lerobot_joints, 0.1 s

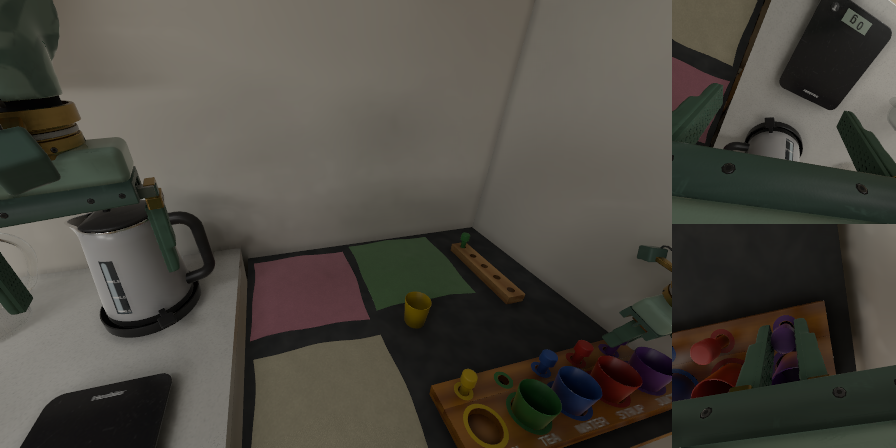R joints 45 130 -82 111 -67 34 -28, 220 -635 943, 30 -7 -95, -24 -97 0, 21. L joints 134 19 -98 89 -96 116 -150, 453 58 1183, 0 0 -100, 0 100 0, 110. Torso joints 301. Base. Head -28 30. Camera 160 -43 1362, 76 -41 -50, -47 -88 0
{"right_j1.pos": 44.7, "right_j2.pos": 130.2, "right_j3.pos": -81.9, "right_j4.pos": 110.8, "right_j5.pos": -66.7, "right_j6.pos": 34.4, "right_j7.pos": -27.6, "right_grip.pos": 19, "left_j1.pos": 133.9, "left_j2.pos": 18.8, "left_j3.pos": -98.3, "left_j4.pos": 88.6, "left_j5.pos": -95.6, "left_j6.pos": 116.0, "left_j7.pos": -149.9, "left_grip.pos": 100, "t1.pos": 301.3, "forward.pos": 0.0, "left.pos": 0.0, "turn_left.pos": 0.0, "pan.pos": -28.0, "tilt.pos": 30.0}

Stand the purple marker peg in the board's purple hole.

{"right_j1.pos": 44.7, "right_j2.pos": 130.0, "right_j3.pos": -82.1, "right_j4.pos": 110.6, "right_j5.pos": -66.7, "right_j6.pos": 34.2, "right_j7.pos": -27.6, "right_grip.pos": 14, "left_j1.pos": 133.9, "left_j2.pos": 18.9, "left_j3.pos": -98.3, "left_j4.pos": 88.6, "left_j5.pos": -95.6, "left_j6.pos": 116.0, "left_j7.pos": -149.9, "left_grip.pos": 100, "t1.pos": 301.3, "forward.pos": 0.0, "left.pos": 0.0, "turn_left.pos": 0.0, "pan.pos": -28.0, "tilt.pos": 30.0}
